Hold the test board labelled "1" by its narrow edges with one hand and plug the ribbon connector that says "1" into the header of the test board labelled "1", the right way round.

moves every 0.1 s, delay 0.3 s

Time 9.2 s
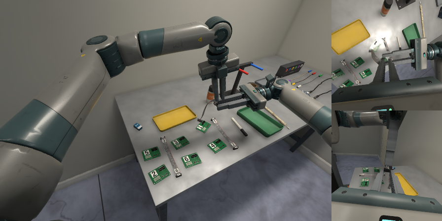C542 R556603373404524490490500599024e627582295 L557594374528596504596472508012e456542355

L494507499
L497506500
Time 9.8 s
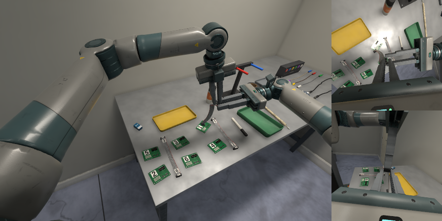C542 R556603374404525490490500599024e627581295 L555598373528596504596472508012e454544356

hold
hold
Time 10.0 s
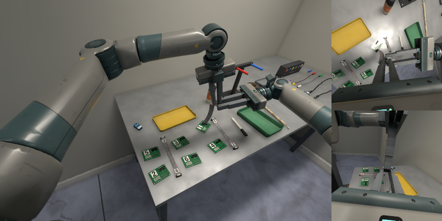C542 R556603374404525490490500599024e627581295 L555599373528596504596472508012e453545356

hold
L499500500500500500488
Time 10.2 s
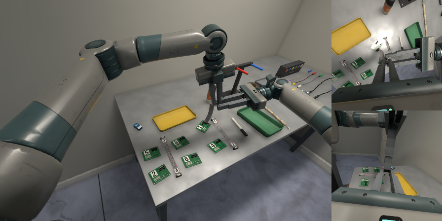C542 R556603374404525490490500600024e627581295 L555599373528596504596472508012e453545356

hold
hold
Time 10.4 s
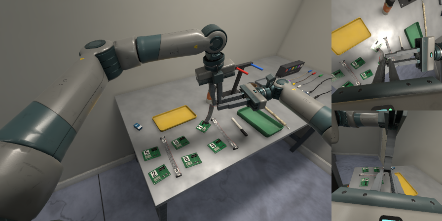C542 R556603374404525490490500600024e627581295 L555599373528596504596472508012e453545356

hold
hold
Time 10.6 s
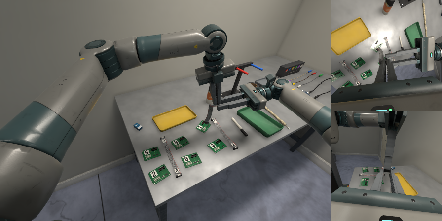C542 R556603374404525491490500600024e627581294 L555599373528596504596472508005e453545356

hold
hold
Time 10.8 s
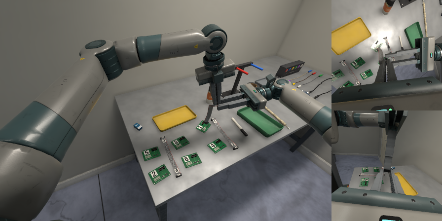C542 R556603374403525491490500600024e627581294 L555599373528596504596472508005e453545356

hold
R498499497500499500522
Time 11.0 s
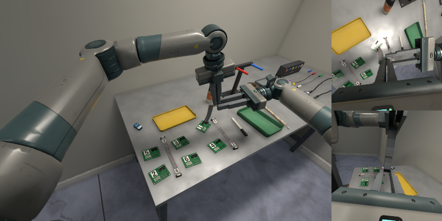C542 R556603374404525491490500600024e627581294 L555599373528596504596472508005e453545356

hold
hold
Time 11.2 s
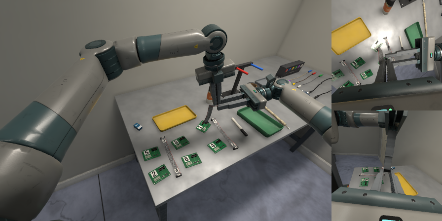C542 R556603374404525491490500600024e627581294 L555599373528596504596472508005e453545356

R499500499500500500500
hold
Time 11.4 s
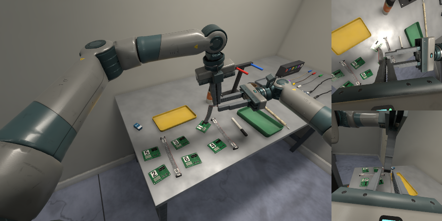C542 R556603373404524490490500600046e627581294 L555599373528596504596472508005e453545356

R499499499
R501498499500500500507
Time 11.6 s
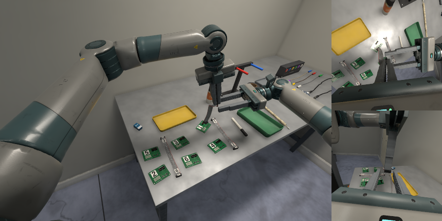C542 R556603373404524490490500599046e627581295 L556599373528596504596472508005e453545356

R509496500
R521494500500501499522
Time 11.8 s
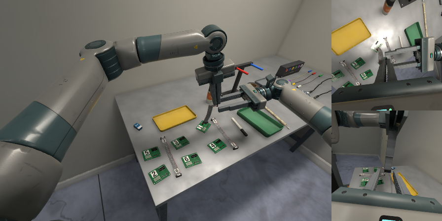C542 R556603373404524490490500599046e627582295 L555599373528596504596472508005e453545356

R539491499500506498500
R549491497500512496521
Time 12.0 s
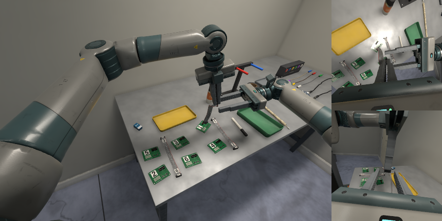C542 R556603374403524490490500599053e627582295 L555599373528596504596472508005e453545356

R543495492500519493500
R531500488500525491500
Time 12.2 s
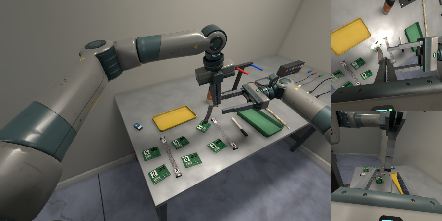C542 R560602374404525491491500600076e627581294 L555599373528596504596472508005e453545356

R521504484499528490500
R518505482498530489516e549485430
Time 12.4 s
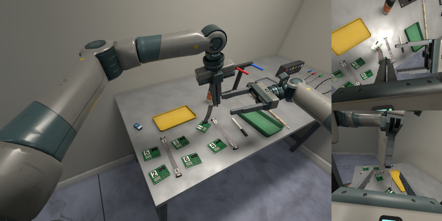C542 R568601373404527498498500600097e632580291 L555599373528596504596472508005e453545355

R520507479496535488500e546475427
R522508477495537488507e540466430
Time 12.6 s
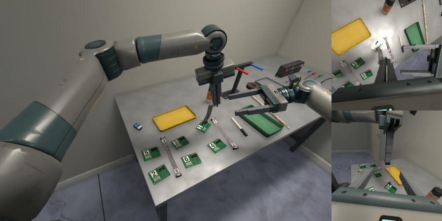C542 R573602371407534515516500599097e645578276 L555599373528596504596472508005e453545356

R520506478496533491500
R514503482497525494500
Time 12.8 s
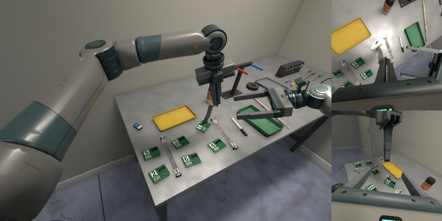C542 R576603369412539526529500596113e649577270 L555599373528596504596472508005e453545356

R507500489498515497500
hold
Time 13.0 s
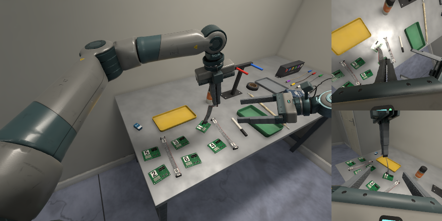C542 R581605365425547546552500585120e659569253 L555599374528596504596472508005e453545356

R500499498
hold
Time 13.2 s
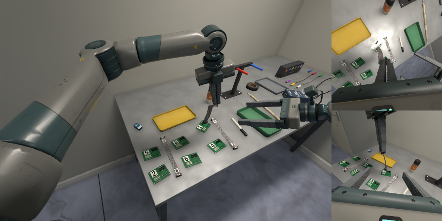C542 R583605363431549553561500579120e661565248 L555599374528596504596472508005e453545356

hold
L498498498
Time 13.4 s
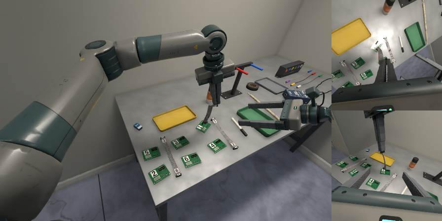C542 R583605363433550555563500578120e661564248 L555599374528596504596472508005e453545356

L493496498500500505500
L487494498498498511500
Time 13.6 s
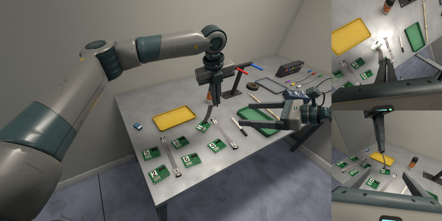C542 R583605363433550555563500577120e661564247 L555599374528596504596472508005e453545356

R499499499 L483492498496491519500
L482490497494482523500
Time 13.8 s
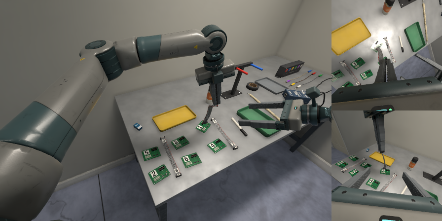C542 R583605363433550555563500578120e661564247 L555599374528596504596472508005e453545356

L492491497494468519500
R499499499 L504493498495457512500
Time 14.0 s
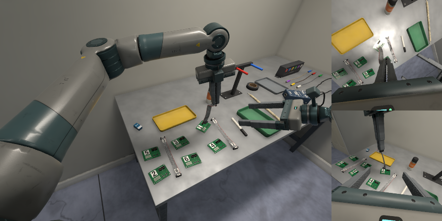C542 R583605363433550555563500578120e661564247 L553598374521598503597478509005e455544356

L514497500498449506500e535490490
L518499501499446502500
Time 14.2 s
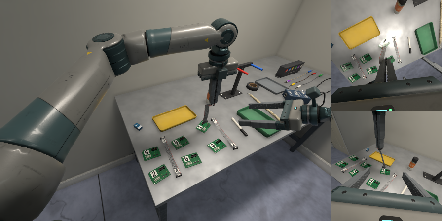C542 R583605363433550555563500578120e661564247 L551597373508600501598492521005e460540355

L521500501500445501500
L523499501500444500500
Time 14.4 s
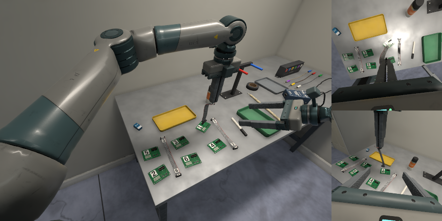C542 R583605363433550555563500578120e661564247 L552596373501600500590499544005e466537353

L523499501501444500500
L523499501501444500500
